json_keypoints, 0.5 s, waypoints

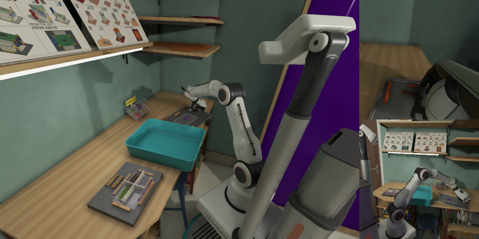R 777 -279 15, 37 -2 -93, 1 -100 2, 3, tips 24 49 155, 26 85 157, 9 62 105, -14 57 94, -31 56 84. Base. Camera -177 585 652, 69 -52 -49, -58 -81 4
{"arm": {"points": [732.2, -276.7, 126.1, 776.5, -267.5, 14.4, 776.7, -290.2, 14.9], "thumb": [24.3, 49.1, 154.9], "index": [25.5, 84.6, 157.0], "middle": [9.1, 61.6, 105.4], "ring": [-13.7, 57.2, 93.5], "little": [-30.5, 55.9, 84.0]}, "base": [0.0, 0.0, 0.000]}

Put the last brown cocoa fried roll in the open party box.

{"arm": {"points": [731.9, -276.4, 114.6, 776.3, -267.8, 2.8, 776.5, -290.5, 3.5], "thumb": [24.3, 49.1, 154.7], "index": [25.2, 83.8, 156.5], "middle": [9.2, 61.0, 105.0], "ring": [-13.8, 56.9, 92.9], "little": [-30.6, 55.9, 84.6]}, "base": [0.1, -0.3, 0.000]}
